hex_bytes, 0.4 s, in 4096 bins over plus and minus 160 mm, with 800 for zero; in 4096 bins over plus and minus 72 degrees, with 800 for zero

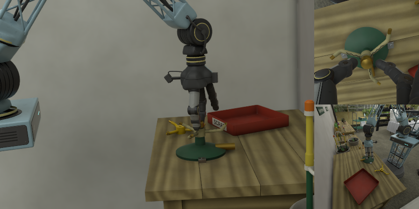R 105 358 1329, -1 100 0, 31 0 95, 40, tips 0 -33 176, 30 122 159, 0 31 178, -30 125 157. Camera 466, -2 22 98, 100 8 0

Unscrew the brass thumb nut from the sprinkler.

8047F5809802801CC9BD38008008008008127EC800800800800800800
